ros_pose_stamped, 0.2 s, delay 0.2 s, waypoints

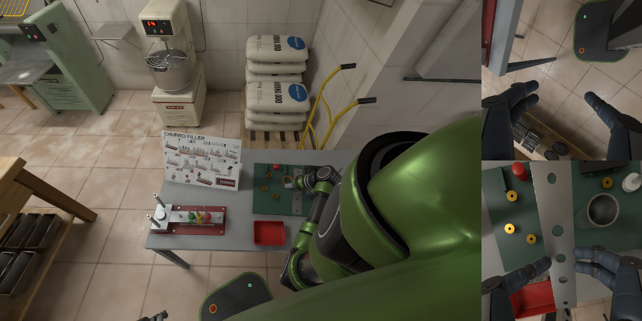R 351 -478 978, 17 -16 -97, -59 -80 3, 29, tips 0 -22 129, 12 23 131, -12 23 131. L 139 215 993, 27 -2 -96, -96 7 -27, 70, tips 0 44 145, 12 -43 147, -12 -43 147. Base. Head -28 54. Camera 95 -35 1831, 51 -27 -81, -47 -88 0
right_pose: {position: {x: 0.3513, y: -0.4779, z: 0.9779}, orientation: {x: 0.944, y: -0.309, z: 0.106, w: 0.052}}
right_gripper: {position: 0.0286}
right_thumb: {thumb_x: 0.0000, thumb_y: -0.0224, thumb_z: 0.1288}
right_index: {index_x: 0.0115, index_y: 0.0233, index_z: 0.1311}
right_middle: {middle_x: -0.0115, middle_y: 0.0233, middle_z: 0.1310}
left_pose: {position: {x: 0.1385, y: 0.2151, z: 0.9926}, orientation: {x: -0.673, y: 0.727, z: -0.101, w: 0.094}}
left_gripper: {position: 0.0697}
left_thumb: {thumb_x: 0.0000, thumb_y: 0.0439, thumb_z: 0.1453}
left_index: {index_x: 0.0115, index_y: -0.0429, index_z: 0.1465}
left_middle: {middle_x: -0.0115, middle_y: -0.0429, middle_z: 0.1465}
base: {forward: 0.0000, left: 0.0000, turn_left: 0.000}
head: {pan: -0.487, tilt: 0.949}

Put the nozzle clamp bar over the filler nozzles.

right_pose: {position: {x: 0.3835, y: -0.4384, z: 0.9779}, orientation: {x: 0.985, y: -0.016, z: 0.142, w: 0.097}}
right_gripper: {position: 0.0143}
right_thumb: {thumb_x: 0.0000, thumb_y: -0.0094, thumb_z: 0.1218}
right_index: {index_x: 0.0115, index_y: 0.0131, index_z: 0.1269}
right_middle: {middle_x: -0.0115, middle_y: 0.0141, middle_z: 0.1268}
left_pose: {position: {x: 0.1385, y: 0.2153, z: 0.9929}, orientation: {x: -0.673, y: 0.726, z: -0.101, w: 0.093}}
left_gripper: {position: 0.0703}
left_thumb: {thumb_x: 0.0000, thumb_y: 0.0437, thumb_z: 0.1453}
left_index: {index_x: 0.0115, index_y: -0.0433, index_z: 0.1465}
left_middle: {middle_x: -0.0115, middle_y: -0.0433, middle_z: 0.1465}
base: {forward: -0.0001, left: 0.0000, turn_left: 0.000}
